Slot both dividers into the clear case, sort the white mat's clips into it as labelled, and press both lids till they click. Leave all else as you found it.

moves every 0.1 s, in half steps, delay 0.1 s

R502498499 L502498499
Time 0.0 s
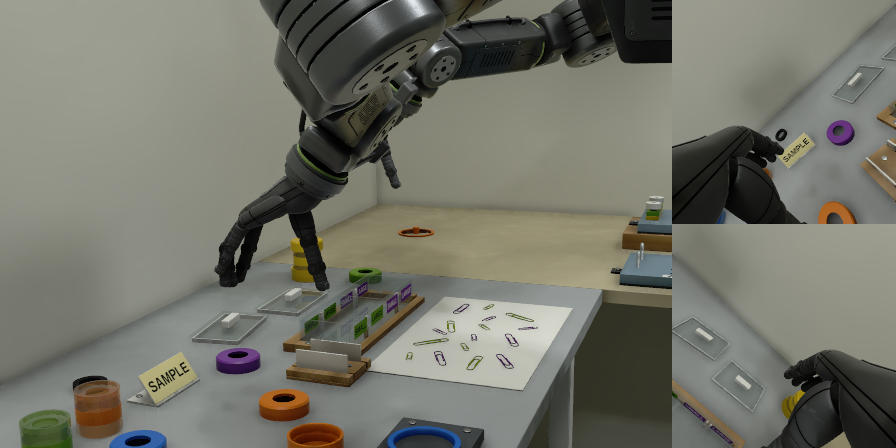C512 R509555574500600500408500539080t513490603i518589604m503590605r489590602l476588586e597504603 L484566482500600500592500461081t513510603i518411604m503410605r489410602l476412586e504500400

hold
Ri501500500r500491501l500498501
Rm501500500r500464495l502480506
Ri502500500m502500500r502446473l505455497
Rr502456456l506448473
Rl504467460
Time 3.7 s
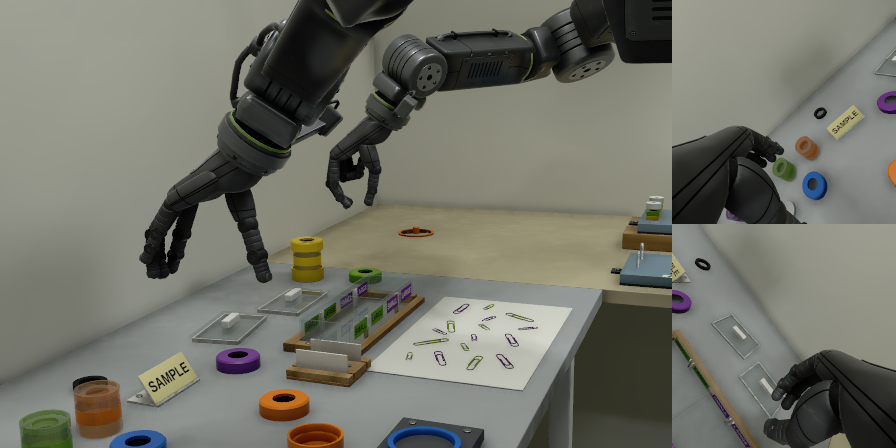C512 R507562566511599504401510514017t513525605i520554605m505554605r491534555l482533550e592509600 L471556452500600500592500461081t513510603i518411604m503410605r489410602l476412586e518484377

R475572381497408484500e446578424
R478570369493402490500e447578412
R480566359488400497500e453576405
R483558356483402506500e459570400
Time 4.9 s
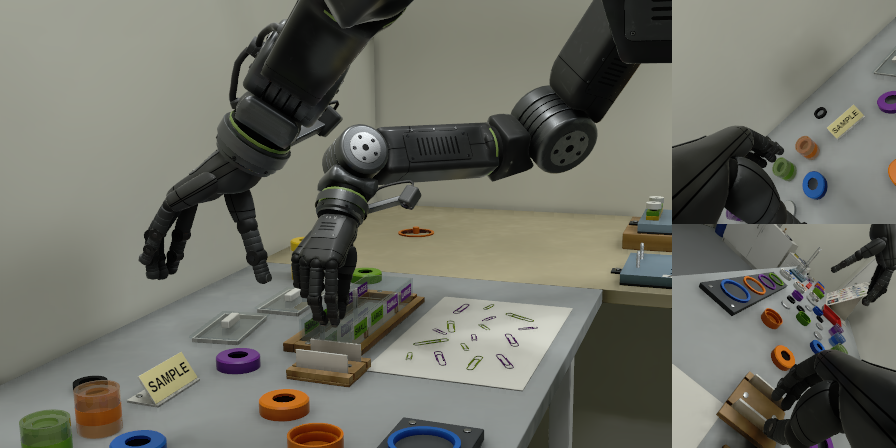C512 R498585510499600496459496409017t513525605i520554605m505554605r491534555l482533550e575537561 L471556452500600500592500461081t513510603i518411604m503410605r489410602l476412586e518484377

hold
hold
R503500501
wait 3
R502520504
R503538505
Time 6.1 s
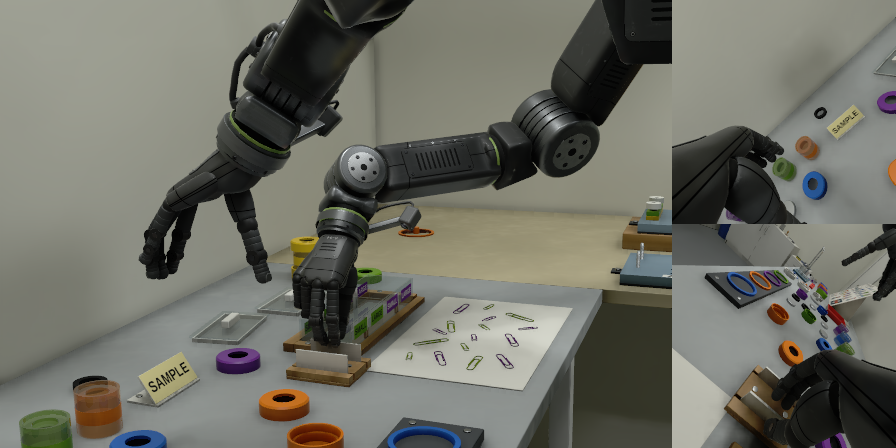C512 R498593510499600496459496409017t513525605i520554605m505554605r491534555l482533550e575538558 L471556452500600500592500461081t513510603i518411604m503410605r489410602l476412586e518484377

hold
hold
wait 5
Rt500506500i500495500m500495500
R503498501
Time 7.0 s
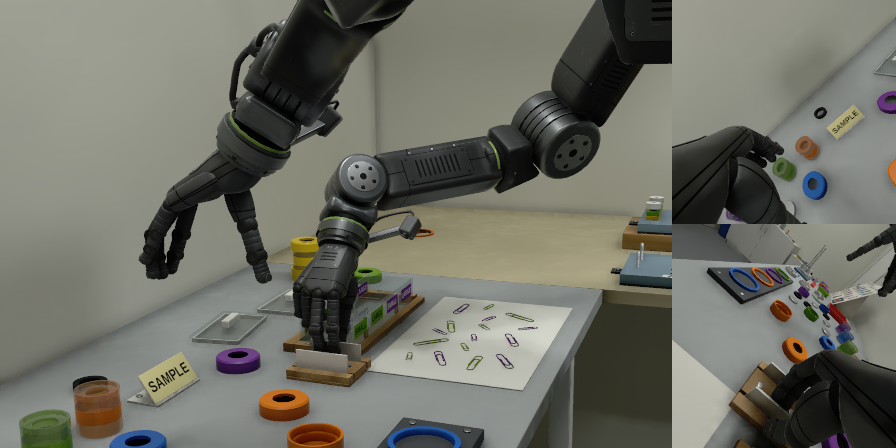C512 R498594510498600496459496409015t513526605i520553605m505553605r491534555l482533550e575539558 L471556452500600500592500461081t513510603i518411604m503410605r489410602l476412586e518484377

Rt500506500i500495500m500495500
Rt500505500i500495500m500495500
Rt500505500i500495500m500495500
Rt500505500i500495500m500495500
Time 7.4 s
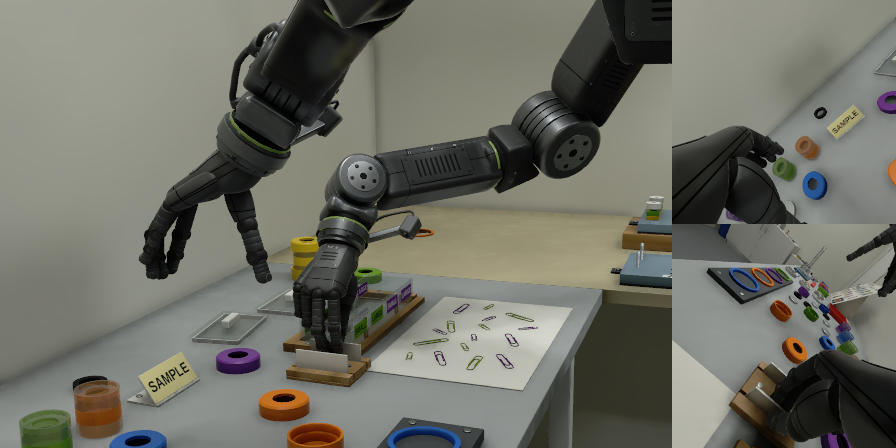C512 R498594510498600496459496409003t513532605i520548606m505547605r491534555l482533550e575539558 L471556452500600500592500461081t513510603i518411604m503410605r489410602l476412586e518484377

R503494501m500499500
R503488501t500507497i499497498m500498498r500500499
R503478501t501512494i498495497m500495496r500500498l500500498
R503464501t502515493i498494497m499493496r500500497
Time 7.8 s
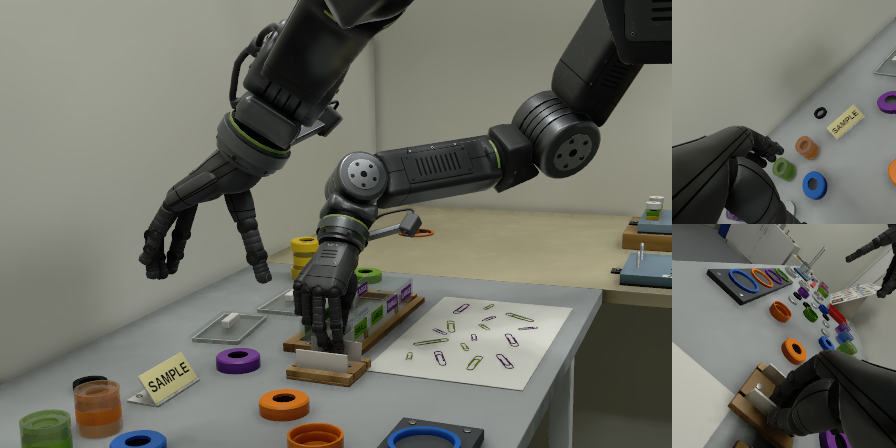C512 R498593510498600496459496409000t513534605i520545605m505546605r491534555l482533549e575538559 L471556452500600500592500461081t513510603i518411604m503410605r489410602l476412586e518484377

R503452501
R503442501r500500498l501500498
R503446501i498493497r500500498
Rr500500498l500500498
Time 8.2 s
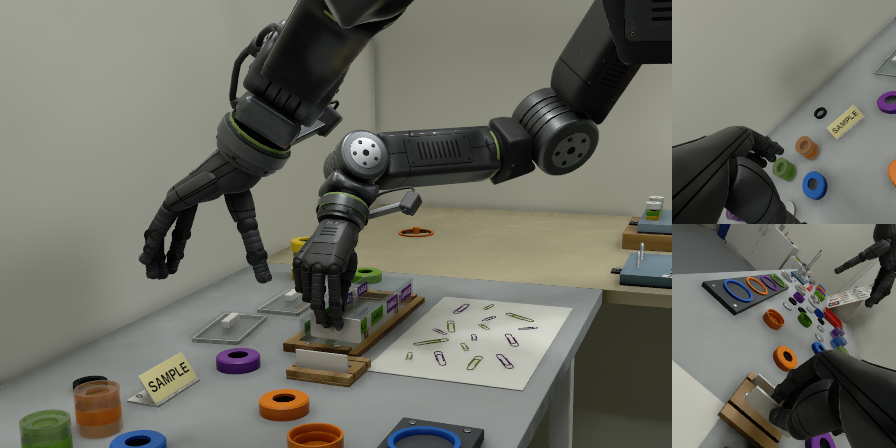C512 R499585510498600496459496409000t513535604i520546605m504545605r492533552l482533547e575538561 L471556452500600500592500461081t513510603i518411604m503410605r489410602l476412586e518484377

hold
Rr500500498l500500498
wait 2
R503498501t501513495r500501498l501499501
hold
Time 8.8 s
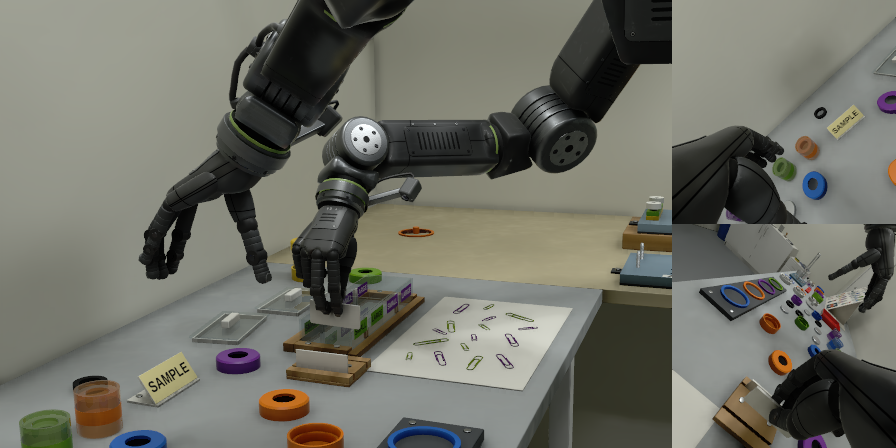C512 R499582510498600496459496409000t513535604i520545605m504545605r492533549l482533544e575537562 L471556452500600500592500461081t513510603i518411604m503410605r489410602l476412586e518484377

hold
Rt502513495
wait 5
R507498525498500501500
R516496552
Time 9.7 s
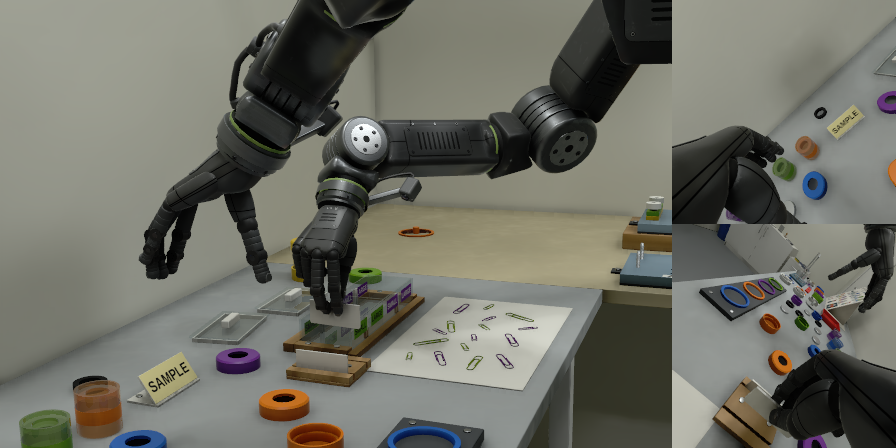C512 R499582510498600496459496409000t512535604i520545605m504545605r492534548l483532545e575537562 L471556452500600500592500461081t513510603i518411604m503410605r489410602l476412586e518484377

R525498586
R532498609497498499500
R535500625
R536500633497496499500
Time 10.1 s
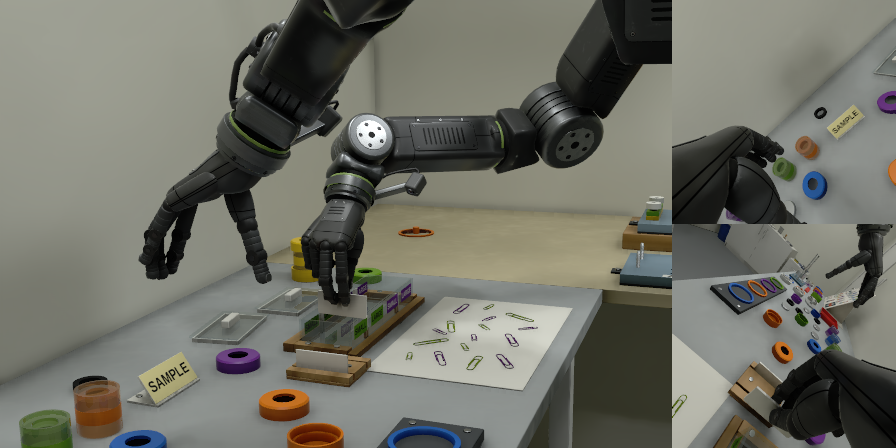C512 R502582524498600495460495409000t512535604i520545605m504545605r492534548l483532545e582535571 L471556452500600500592500461081t513510603i518411604m503410605r489410602l476412586e518484377

R538500637
R538500637
R537500631499498498500e533466555
R535500621e525460552
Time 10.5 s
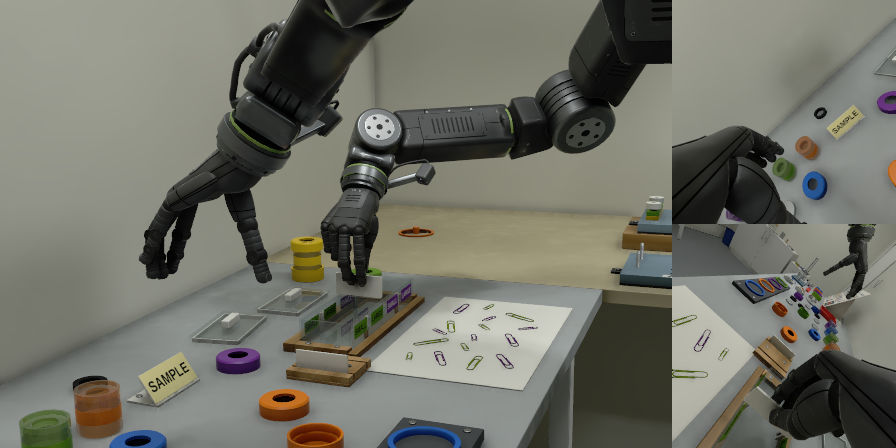C512 R507582544498600494461494408000t512535604i520545605m504545605r492534548l483532545e587532579 L471556452500600500592500461081t513510603i518411604m503410605r489410602l476412586e518484377

R527498600e516466543
R522500576e511476528
R514504544
R508508523500500500500
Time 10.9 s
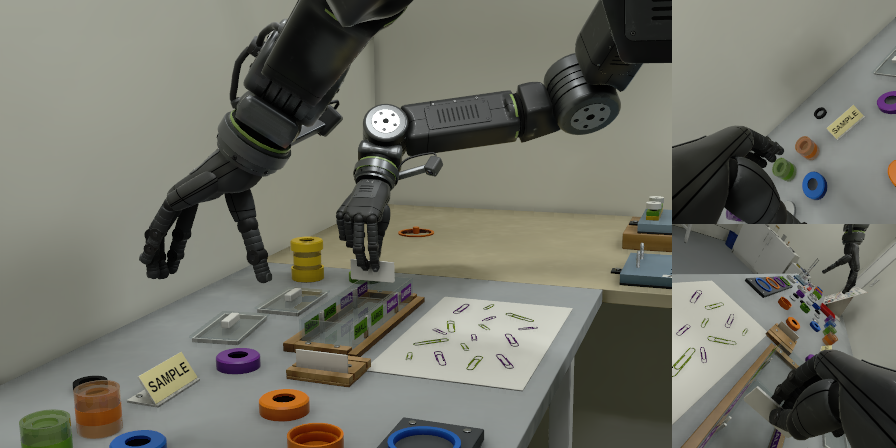C512 R513582563499600493462494408000t512535604i520545605m504545605r492534548l483532545e592526587 L471556452500600500592500461081t513510603i518411604m503410605r489410602l476412586e518484377

R503512505
R503512501
R502508499
hold
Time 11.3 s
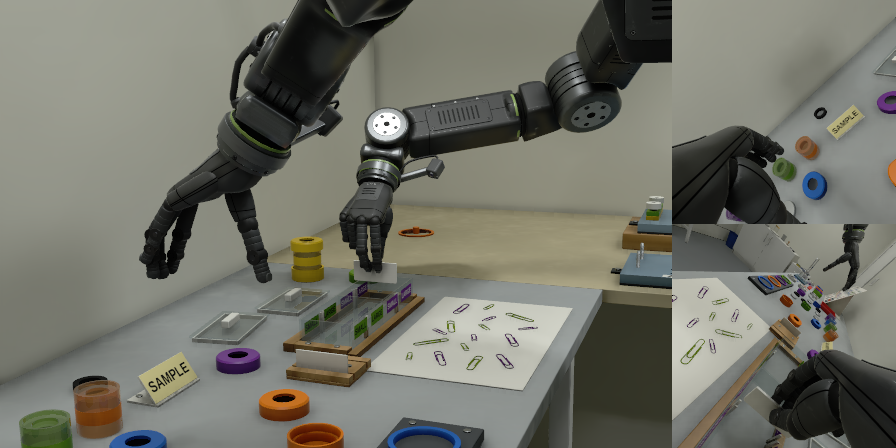C512 R513584565499600493462493408000t512535604i520545605m504545605r492534548l483532545e592526587 L471556452500600500592500461081t513510603i518411604m503410605r489410602l476412586e518484377

hold
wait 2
R501502497
R501504497500498500500
R501506497
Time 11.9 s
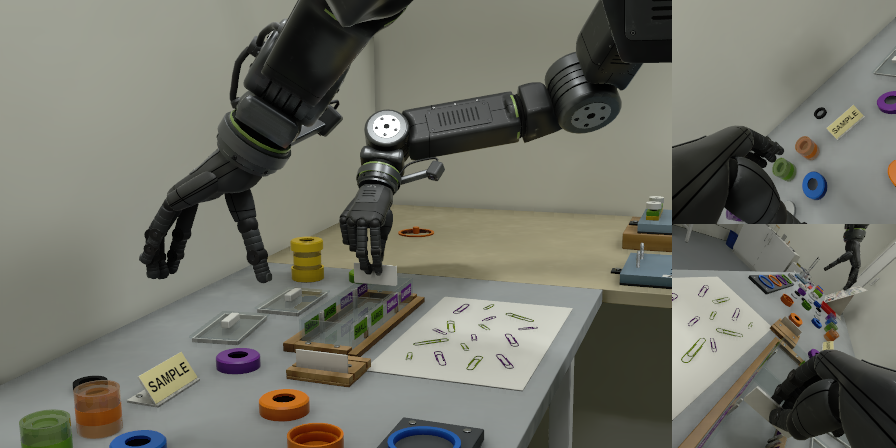C512 R513585565499600493462494408000t512535604i520545605m504545605r492534548l483532545e592526587 L471556452500600500592500461081t513510603i518411604m503410605r489410602l476412586e518484377

R502506499
R503508501
R503510501
R503512501
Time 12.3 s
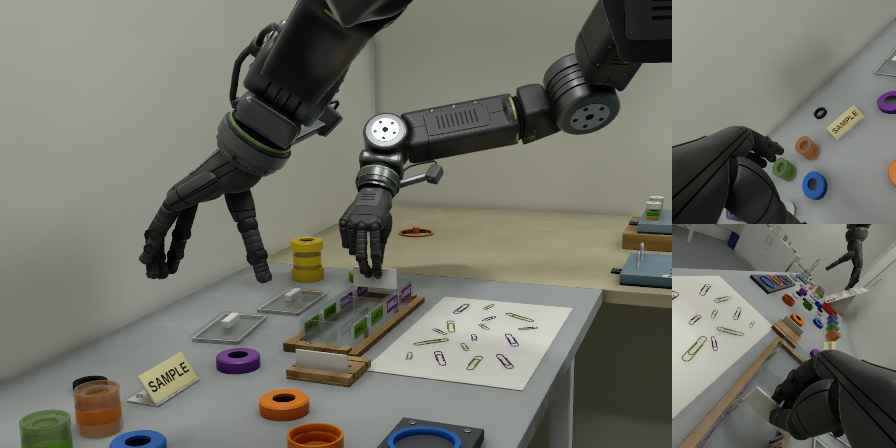C512 R513586564500600493462494408000t512535604i520545605m504545605r492534548l483532545e591527586 L471556452500600500592500461081t513510603i518411604m503410605r489410602l476412586e518484377

R502514499
R502514499
R502514499
R502514499
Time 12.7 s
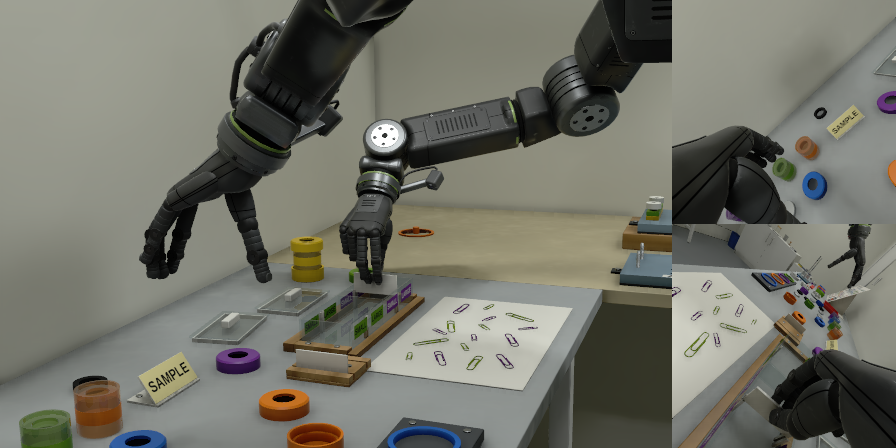C512 R513588564500600493462494408000t512535604i520545605m504545605r492534548l483532545e590527585 L471556452500600500592500461081t513510603i518411604m503410605r489410602l476412586e518484377

R502514499
R502514499
R503512501
R503514501
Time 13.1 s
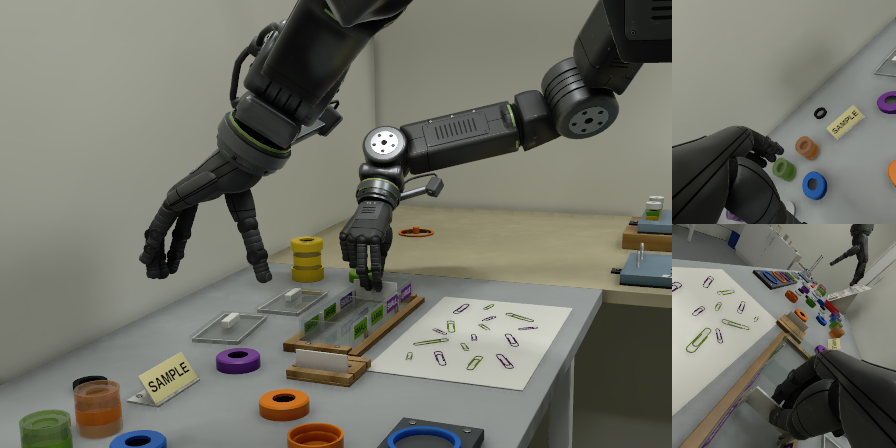C512 R513591564499600493462493408000t512535604i520545605m504545605r492534548l483532545e590528584 L471556452500600500592500461081t513510603i518411604m503410605r489410602l476412586e518484377

R503514501
R502512499
R502510499
R502508499
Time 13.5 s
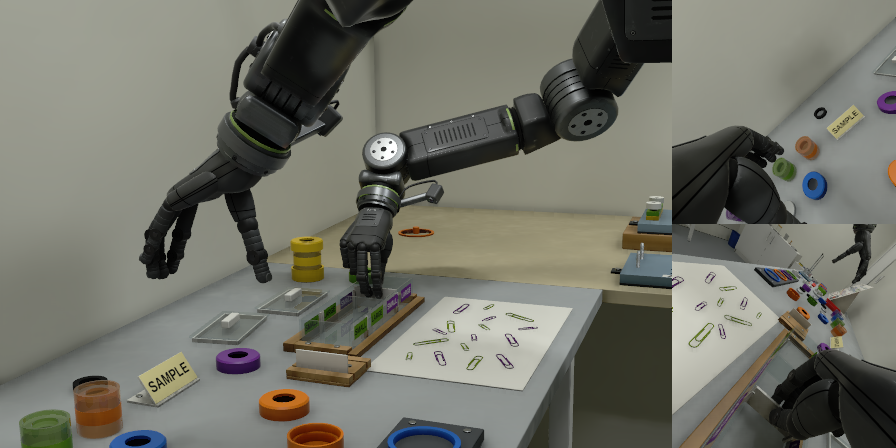C512 R513593564499600493462494408000t512535604i520545605m504545605r492534548l483532545e589529583 L471556452500600500592500461081t513510603i518411604m503410605r489410602l476412586e518484377

R502506499
hold
R503502501
hold
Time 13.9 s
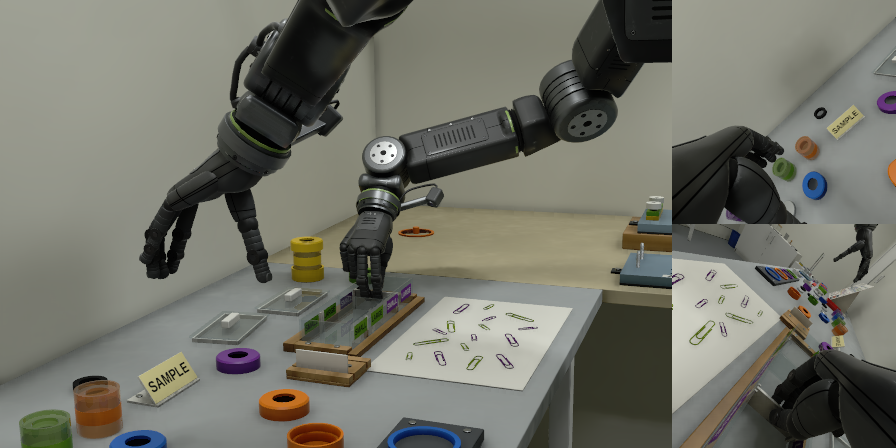C512 R513594564499600493462494408000t512535604i519545605m504545604r492534548l483532545e589529583 L471556452500600500592500461081t513510603i518411604m503410605r489410602l476412586e518484377

hold
Rt501510496i499495498m500495498
R503500501t500503499i500498499m500498499
Rt500499500i500501500m500501500
Rt500499500i500501500
R503496501t500498500i500502500m500502500
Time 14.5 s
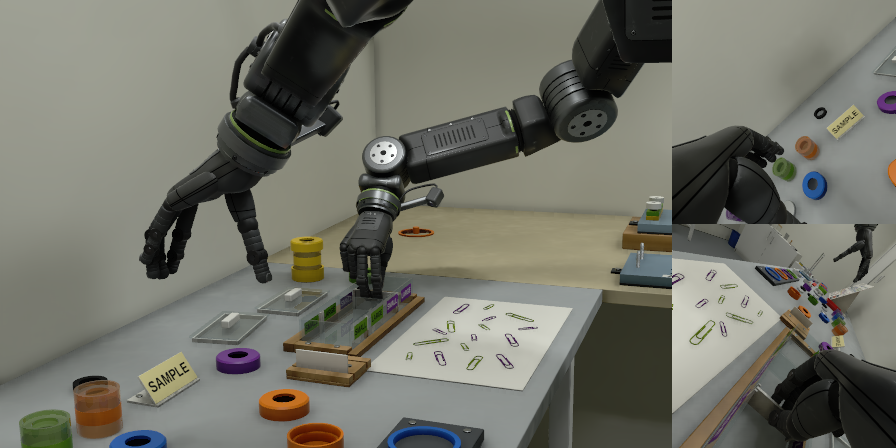C512 R513594564499600493462494408001t512533604i520546605m504546605r492534548l483532545e589529583 L471556452500600500592500461081t513510603i518411604m503410605r489410602l476412586e518484377

R502490499t500498500i500503500m500503500
R502472499t500494500i500506500m500506500r500500501l500500501
R502456495t500493500i500506500m500506500r500500503
R495446471r500499503
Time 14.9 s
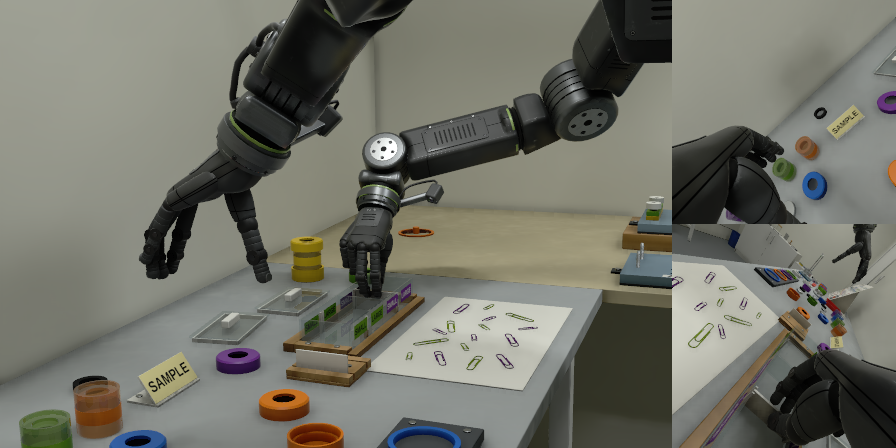C512 R513592564500600493462494408008t512529604i520551605m504550605r492534549l482532546e589529583 L471556452500600500592500461081t513510603i518411604m503410605r489410602l476412586e518484377

R486448442500502500500r500500505l500501503
R474462408
R468478385500502500500m501501500
R465490370501502502500m501501501r500500502l500500502
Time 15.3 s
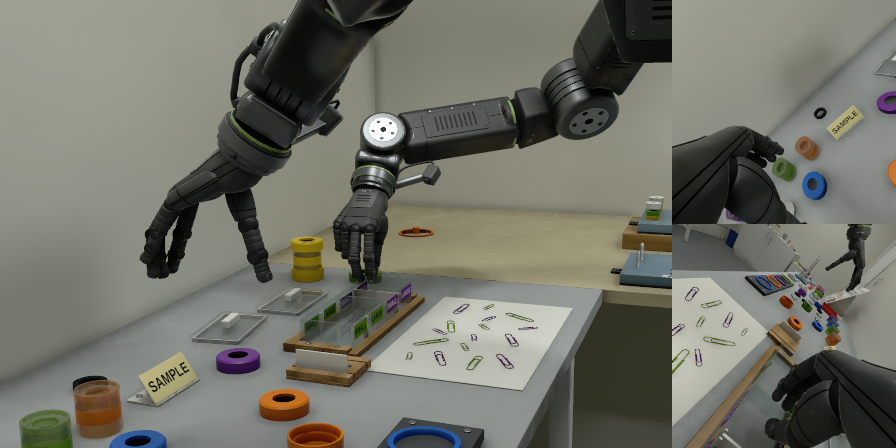C512 R510584554500600494462494408015t512525604i520554605m505553605r492534554l482533548e590528584 L471556452500600500592500461081t513510603i518411604m503410605r489410602l476412586e518484377

R465494366
R465496366501502502500
R465494366
R464496367501502502500
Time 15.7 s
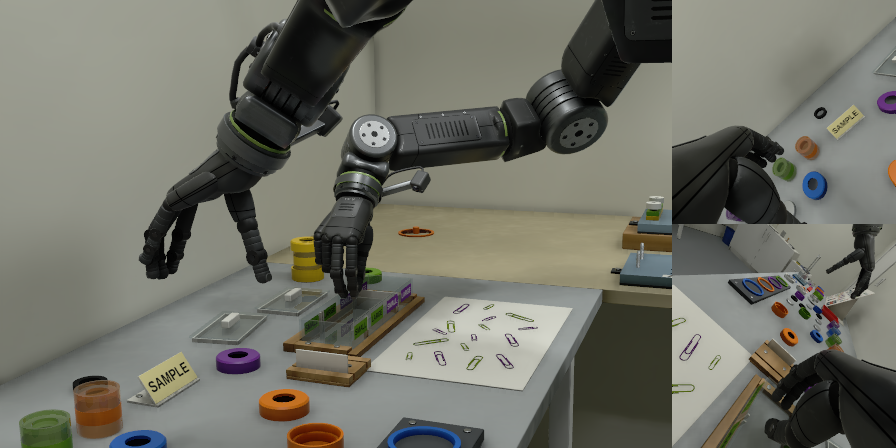C512 R504584532499600495461495408016t512525604i520554605m505554606r492534555l482533550e583532576 L471556452500600500592500461081t513510603i518411604m503410605r489410602l476412586e518484377

R464496369
R467498374501502502500
R471500388
R480510415
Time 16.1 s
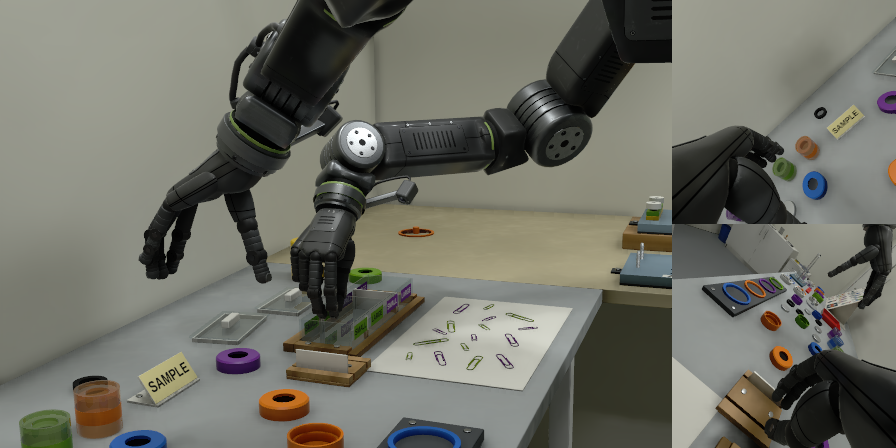C512 R497583510499600495460495408016t512525604i520554605m505554606r492534555l482533550e574535564 L471556452500600500592500461081t513510603i518411604m503410605r489410602l476412586e518484377

R487518444501500502500
R493516472
hold
R503502496
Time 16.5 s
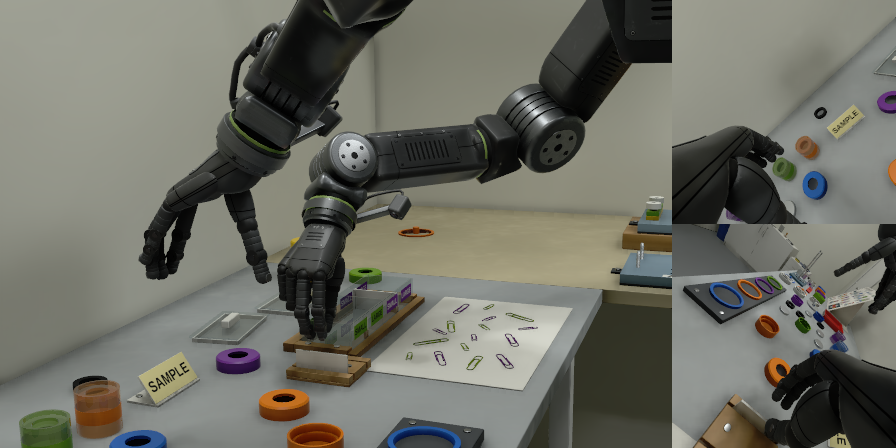C512 R495586501499600496460496409016t512525604i520554605m505554606r492534555l482533550e569536556 L471556452500600500592500461081t513510603i518411604m503410605r489410602l476412586e518484377

hold
hold
hold
R501516502
R500534504
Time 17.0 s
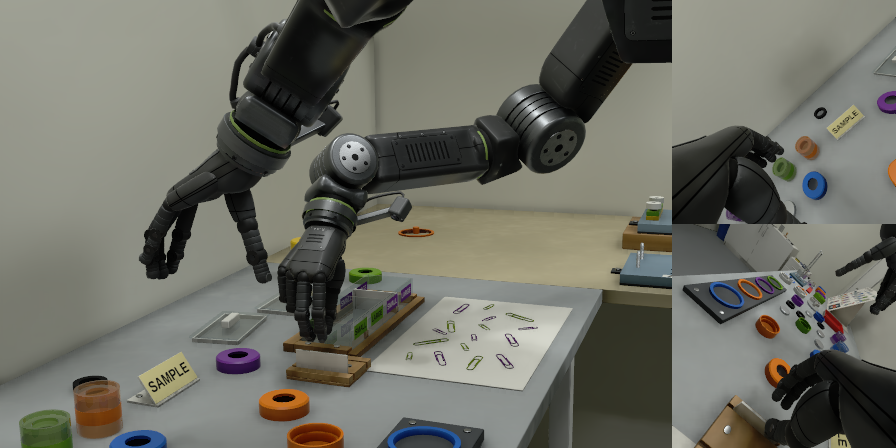C512 R495586500498600496460496409016t512525604i520554605m505554606r492534555l482533550e569536556 L471556452500600500592500461081t513510603i518411604m503410605r489410602l476412586e518484377

R502544504
R502540504
R504526503
hold
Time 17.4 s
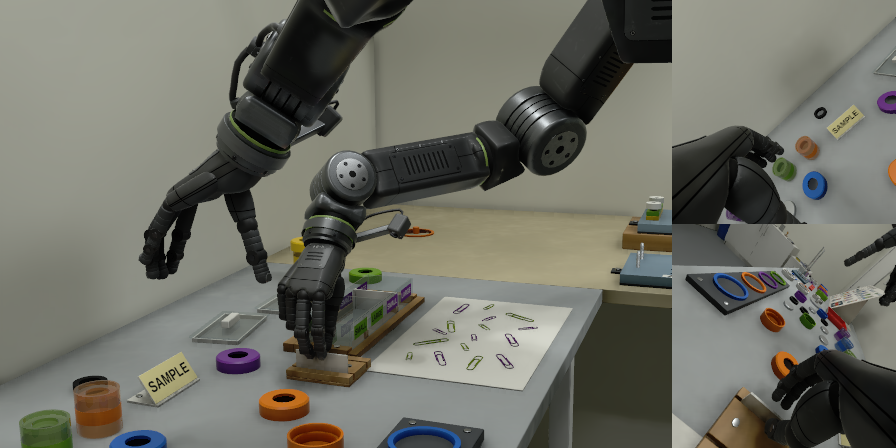C512 R494592501498600496460495408016t512525604i520554605m505554606r492534555l482533550e569537554 L471556452500600500592500461081t513510603i518411604m503410605r489410602l476412586e518484377

R503502501
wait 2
Rt500504501i500497501m500494500
hold
Rt500505500i500496500m500494499
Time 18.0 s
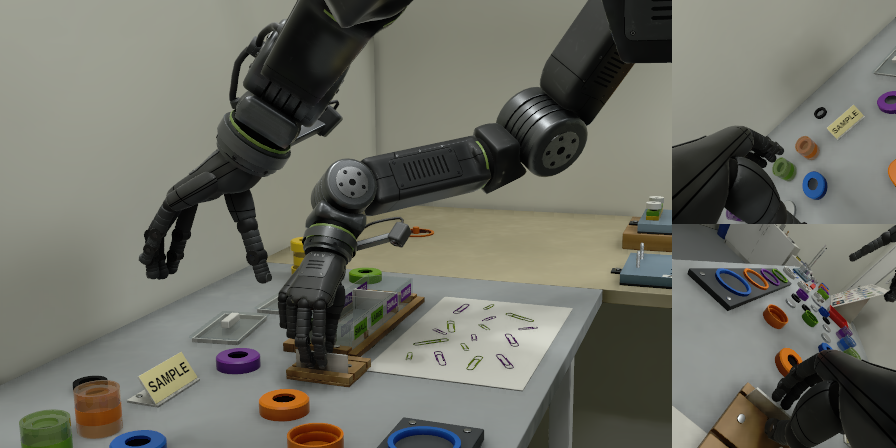C512 R494594501498600496460495409015t512526604i520553605m506553606r492534555l482533550e569537553 L471556452500600500592500461081t513510603i518411604m503410605r489410602l476412586e518484377

Rt500506500i500494500m500494500
Rt500506500i500494500m500494500
Rt500505500i500494500m500495500
R503494501t501503499i500497499m500498499
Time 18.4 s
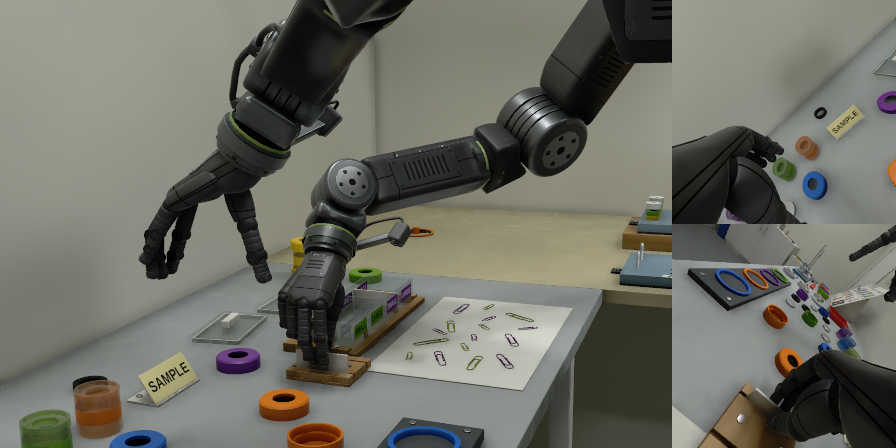C512 R494594501498600496460495409001t512532605i520546606m506545606r492534555l482533550e569537553 L471556452500600500592500461081t513510603i518411604m503410605r489410602l476412586e518484377

R503488501t501508496i499497498m499496497r500500499l500500499
R503478501t502514494i499495497m499494496r500500497l501500498
R503466501t502516493i498494497m499493496
R503452501t502514495l501500498
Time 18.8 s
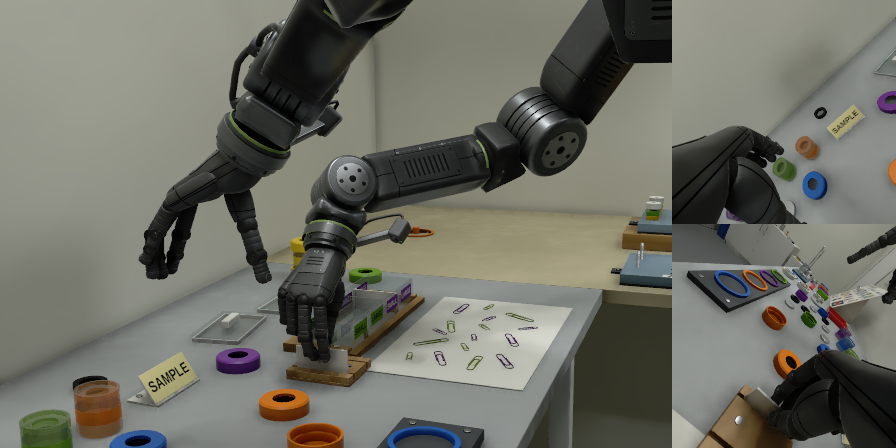C512 R494592501498600496460495409000t513534604i520545605m505544605r492534554l482533549e569537554 L471556452500600500592500461081t513510603i518411604m503410605r489410602l476412586e518484377

R504442503r500500498l500500498
R504446503t501513495r500500498l500500498
R503464501r500500498l500500498
hold
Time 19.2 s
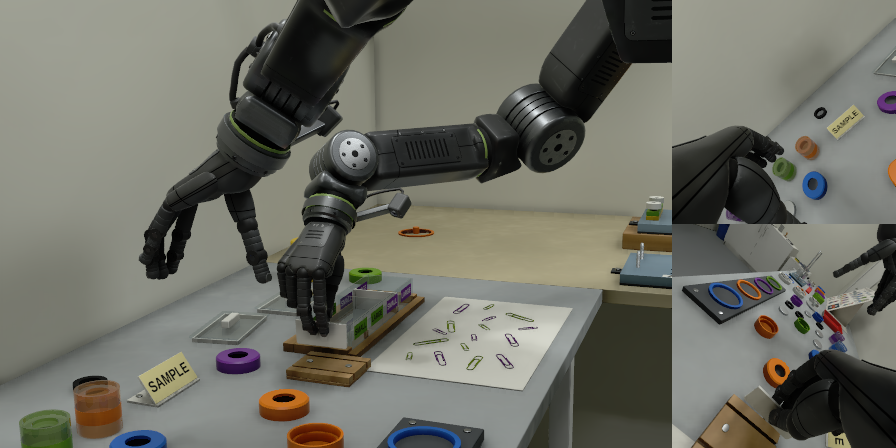C512 R494584501498600496460495409000t512534604i519545605m505544605r492534551l482533547e569536557 L471556452500600500592500461081t513510603i518411604m503410605r489410602l476412586e518484377

Rr500500498l500501498
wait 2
Rr500501499l501499501
Rl501499501
hold
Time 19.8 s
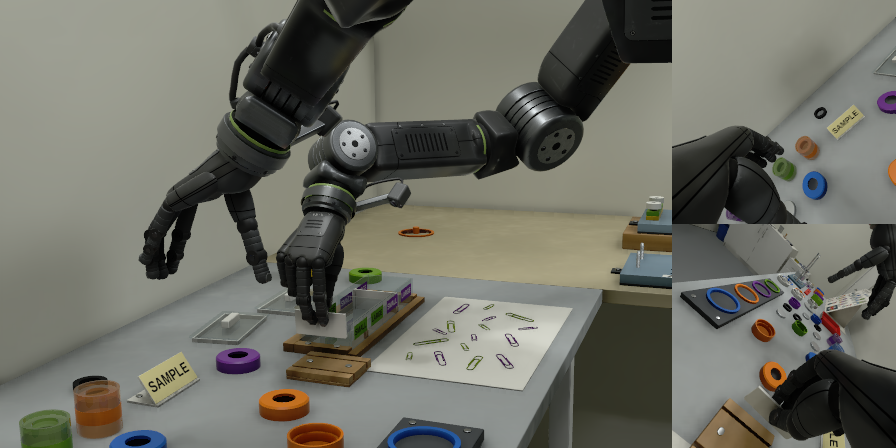C512 R494582501498600496460495409000t512534604i519545605m505544605r492534549l483533545e569536557 L471556452500600500592500461081t513510603i518411604m503410605r489410602l476412586e518484377

Rl501499501
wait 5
R506498522
R511498546498498501500
R515498575
R520498594499496503500
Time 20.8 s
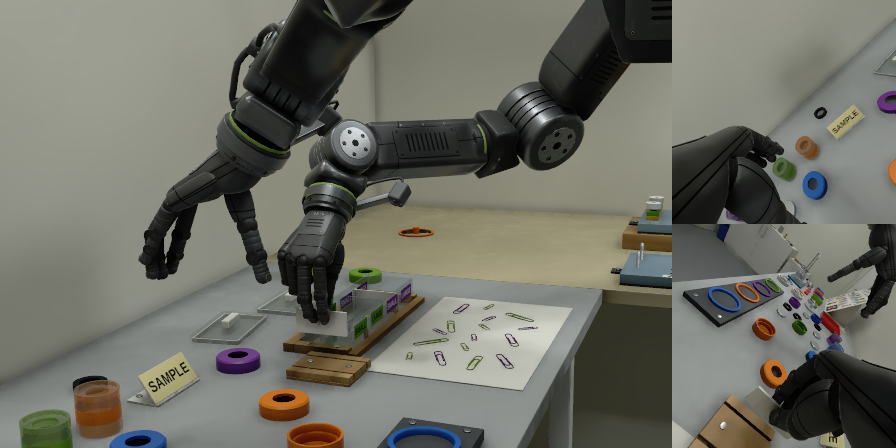C512 R495582505498600495460495408000t512534604i519545605m505544605r492534549l483532546e571535561 L471556452500600500592500461081t513510603i518411604m503410605r489410602l476412586e518484377

R523498611499496503500
R524498617499494503500
R523498613
R521500605498496501500
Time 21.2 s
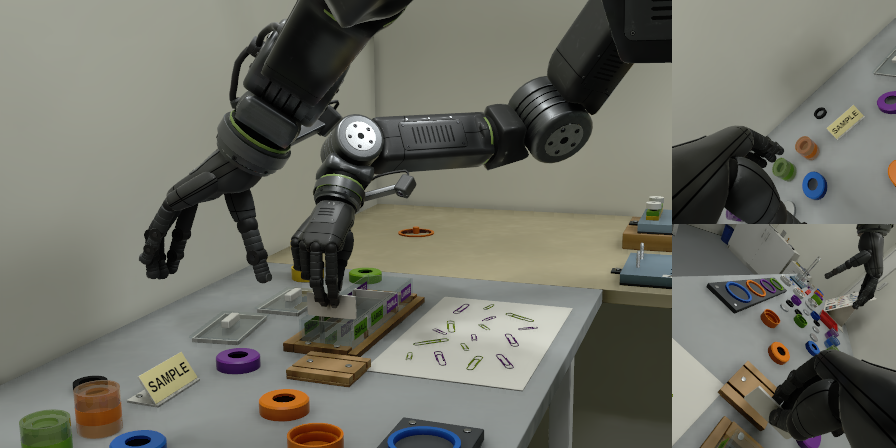C512 R498582523497600495463494407000t512534604i519545605m505544605r492534549l483532546e577533571 L471556452500600500592500461081t513510603i518411604m503410605r489410602l476412586e518484377

R519500586
R516500566500498500500
R510504540
R506508517
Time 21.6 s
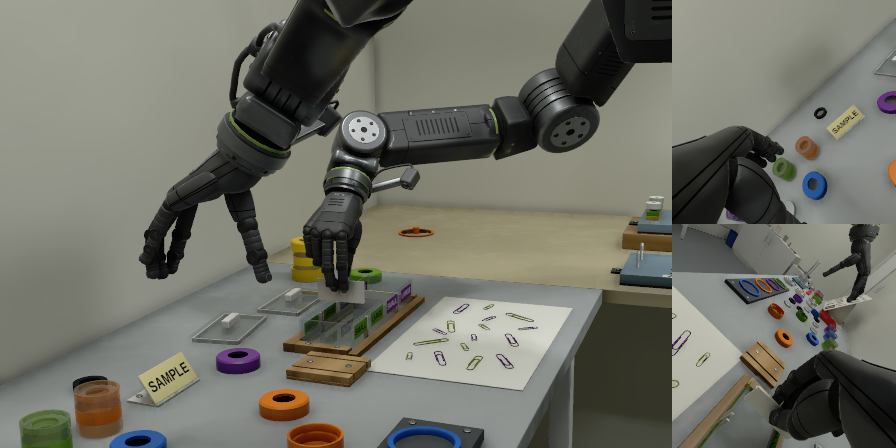C512 R501582537496600494464493407000t512534604i519545605m505544605r492534549l483532546e581531576 L471556452500600500592500461081t513510603i518411604m503410605r489410602l476412586e518484377

R503512505
R503512501
hold
R502504499
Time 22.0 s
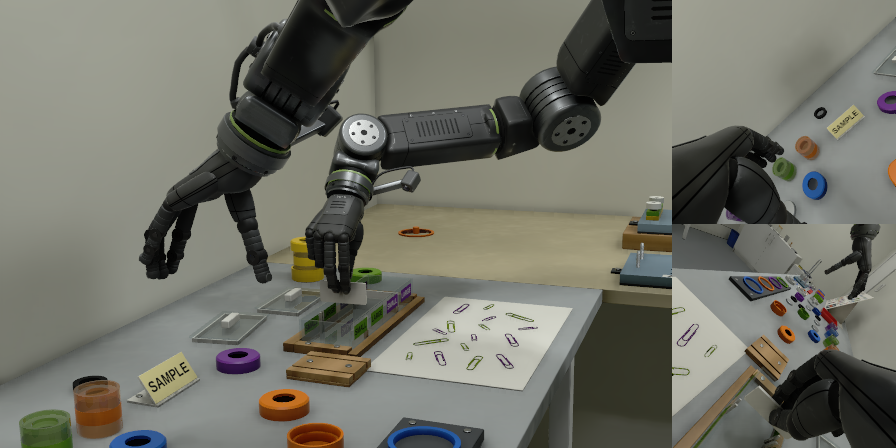C512 R501584538497600494464493407000t512534604i519545605m505544605r492534549l483532546e581532576 L471556452500600500592500461081t513510603i518411604m503410605r489410602l476412586e518484377

hold
hold
hold
R503500501501500502500
R502502499
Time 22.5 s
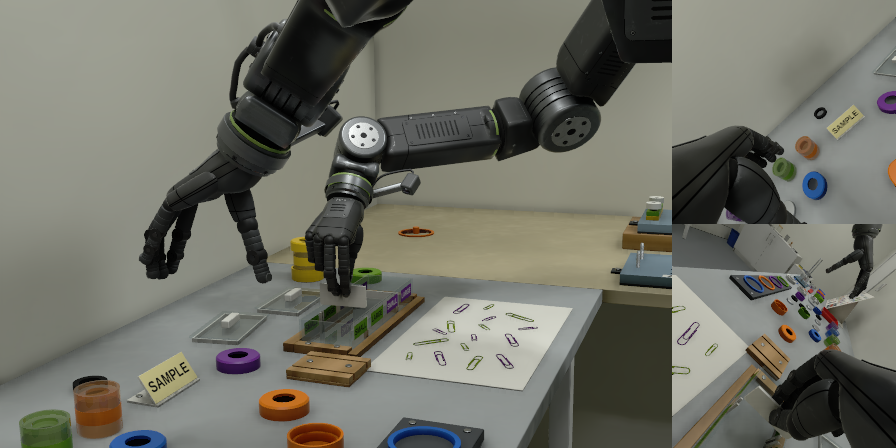C512 R501584538496600494464493407000t512534604i519545605m505544605r492534549l483532546e581532576 L471556452500600500592500461081t513510603i518411604m503410605r489410602l476412586e518484377

R502506499502500504500
R502508499
R502510499
R503510501
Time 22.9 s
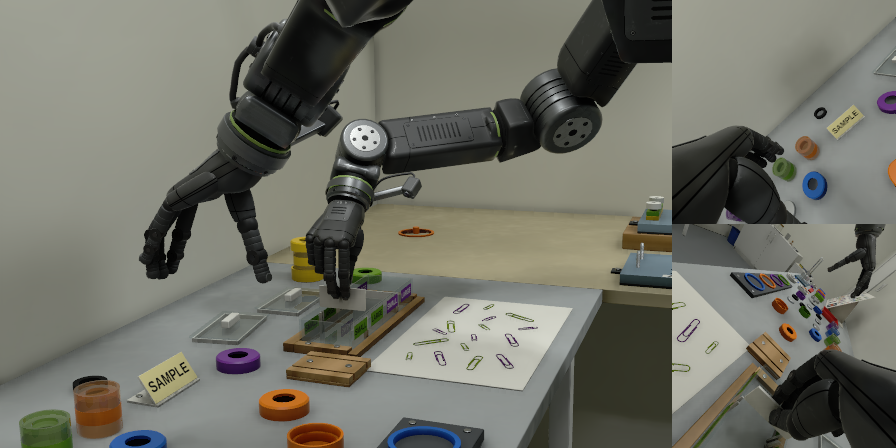C512 R501586538495600495464494407000t512534604i519545605m505544605r492534549l483532546e581532575 L471556452500600500592500461081t513510603i518411604m503410605r489410602l476412586e518484377

R503512501
R503512501
R502514499
R502514499
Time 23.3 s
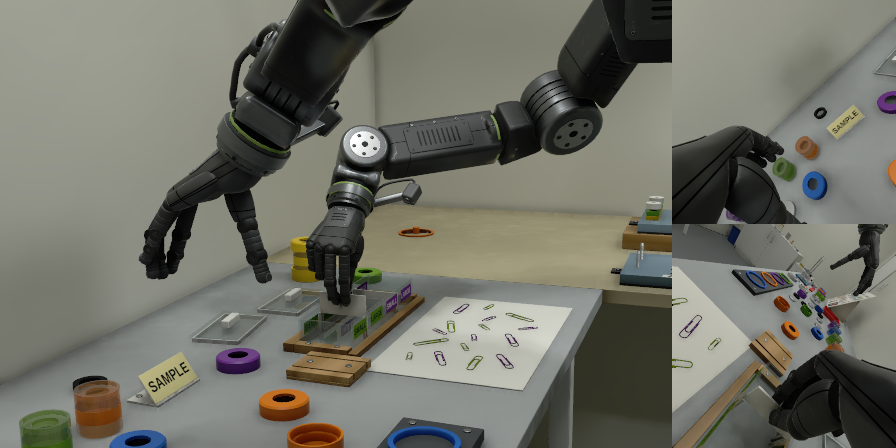C512 R501588538495600495464494407000t512534604i519545605m505544605r492534549l483532546e581532575 L471556452500600500592500461081t513510603i518411604m503410605r489410602l476412586e518484377

R502514499
R503514501
R503512501
R503514501
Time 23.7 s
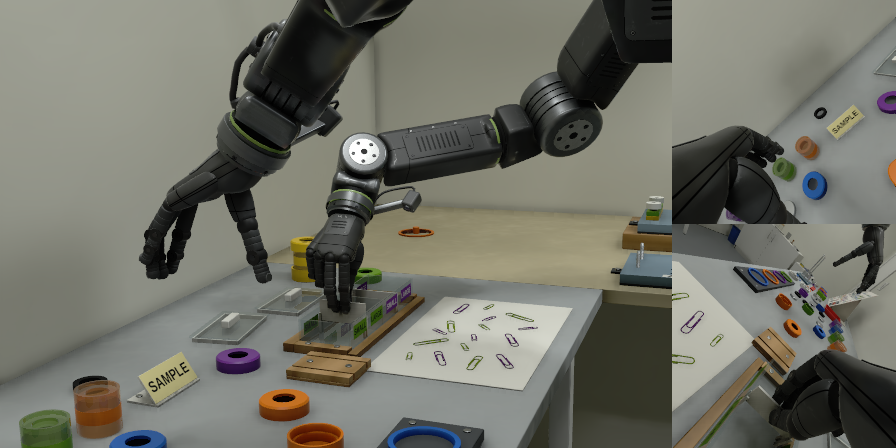C512 R501591538495600495464494407000t512534604i519545605m505544605r492534549l483532546e580533573 L471556452500600500592500461081t513510603i518411604m503410605r489410602l476412586e518484377

R503514501
R503514501
R503512501
R503512501
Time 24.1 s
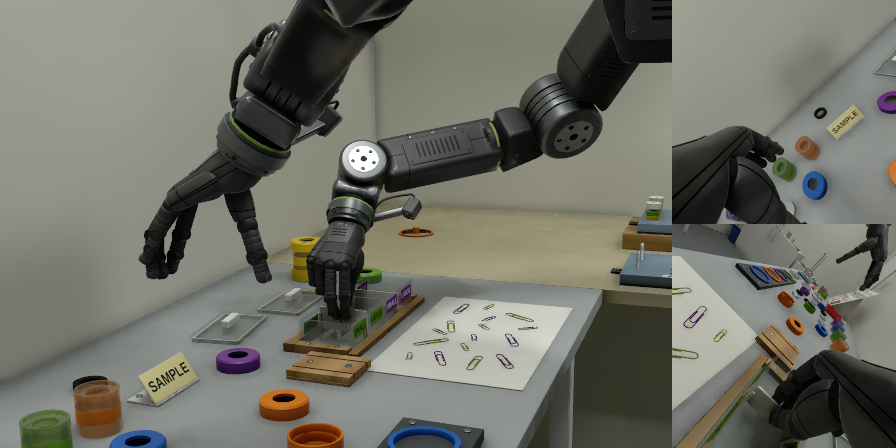C512 R501593538495600495464494407000t512534604i519545605m505544605r492534549l483532546e580533573 L471556452500600500592500461081t513510603i518411604m503410605r489410602l476412586e518484377

R502510499
R502508499
hold
R503502501
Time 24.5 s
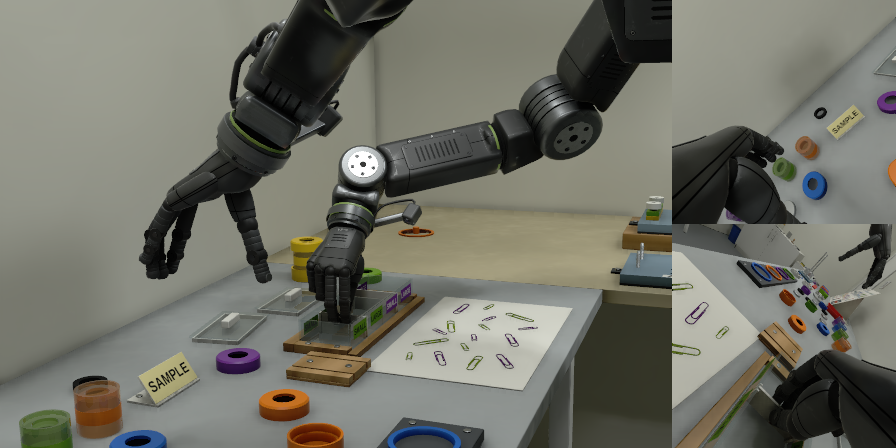C512 R501594537495600495465494407000t512534604i519545605m505544605r492534549l483532546e580534572 L471556452500600500592500461081t513510603i518411604m503410605r489410602l476412586e518484377

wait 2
Rt501507498i499497499m500497499l499500500
R503500501t499500500i500500501m500499500l500500501
Rt500499500i500501500m500501500l501500500
Rt500499500i500502500m500502500l501500500
R503498501t500498499i500502499m500503499
R503490501t500497500i500503500m500503500
R503474501t500493500i500507500m500507500r500500502l500500501
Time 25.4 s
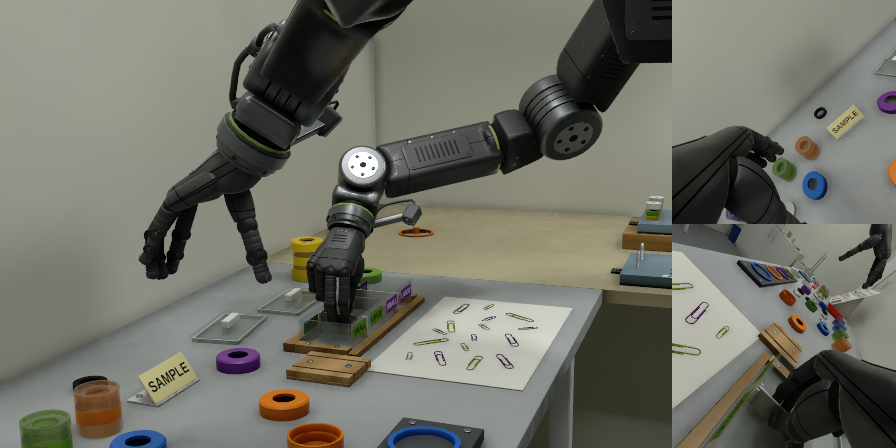C512 R501594537495600495464494407003t512532604i519547605m505547605r492534549l483532546e580534572 L471556452500600500592500461081t513510603i518411604m503410605r489410602l476412586e518484377

R503456501t501494500i501506500m500507500r500500503
R503442501m500505500l500501503
R503438501r499500502
R503454501r499500502l500500502
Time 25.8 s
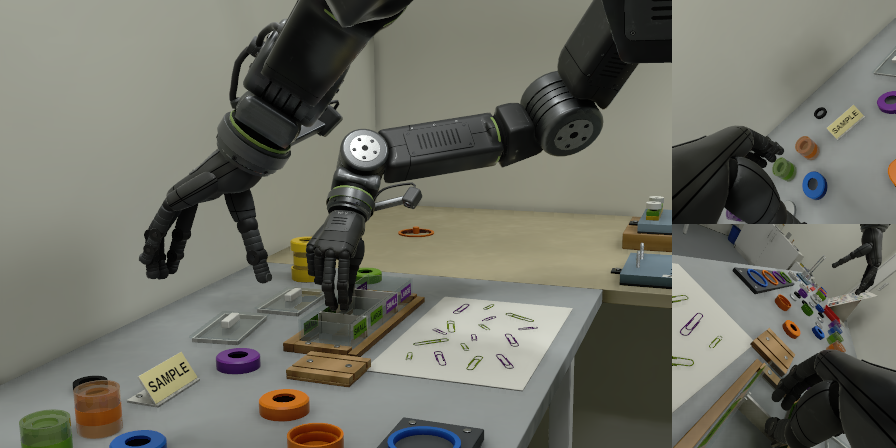C512 R501587538495600495464494407015t513526604i520553605m505554605r492534551l483532548e581533574 L471556452500600500592500461081t513510603i518411604m503410605r489410602l476412586e518484377

hold
Rr500500502l500500501
hold
R503498501r500500502
hold
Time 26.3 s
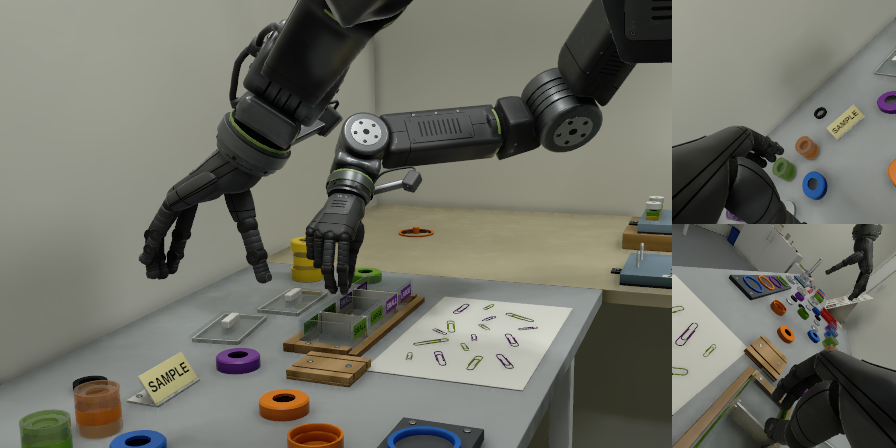C512 R501583538495600495464494407016t513525604i520554605m505554605r492534554l482533550e581532576 L471556452500600500592500461081t513510603i518411604m503410605r489410602l476412586e518484377

Rt500498501i500502501
Rt499491502i499511503m499495497
Rt500479502i498523502m499485481
Rt500471500i495529499m500483467
Rt501473497i496524496m501490464
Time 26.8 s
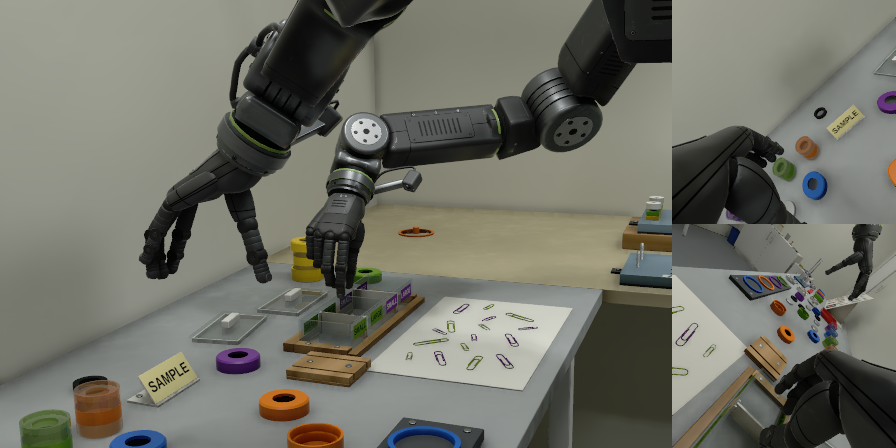C512 R501583538495600495464494407038t512507606i518575607m504539586r492534555l482533550e581532576 L471556452500600500592500461081t513510603i518411604m503410605r489410602l476412586e518484377

Ri495514497m501499478
Rm500500490
Rm500500496
Rm500499498
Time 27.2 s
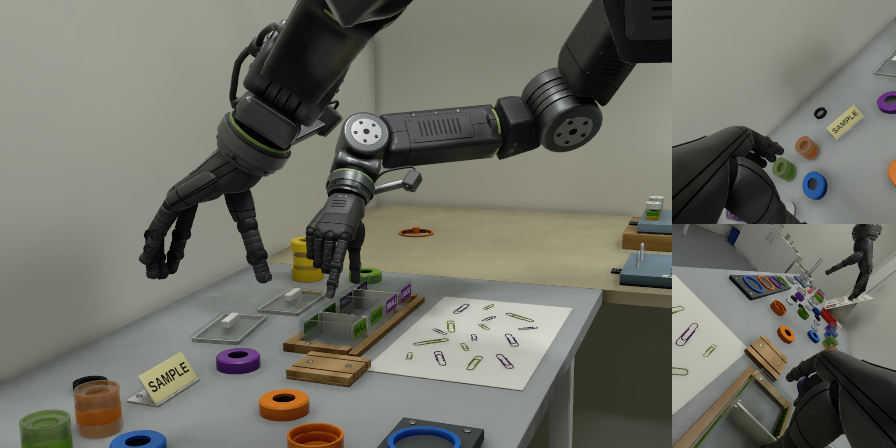C512 R501583538495600495464494407060t513490603i513588604m505537563r492534555l482533550e581532576 L471556452500600500592500461081t513510603i518411604m503410605r489410602l476412586e518484377

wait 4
R503500501500498500500t500502501i500498501
R508500498499494498500t500509500i500490498
R511502495498490496500t500514495i500483490
R518506491498486496500t500515489i500485488
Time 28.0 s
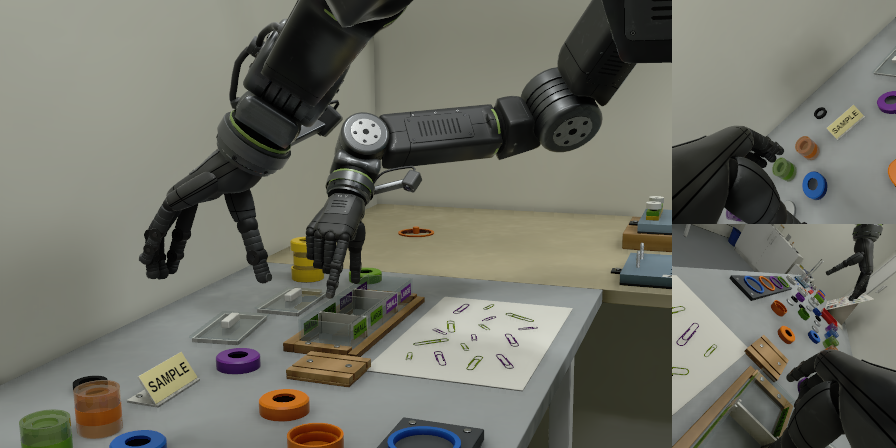C512 R502583537496600495466494406051t513495604i513581604m505537562r492534555l482533550e581532576 L471556452500600500592500461081t513510603i518411604m503410605r489410602l476412586e518484377

R524508489499480494500t500512487i500490489
R529510486499476494500t500511491i500490495e487494502
R534510484498470492500t501511496i501490499e481488507
R538512482499468489500t500510499i501489500e478482510
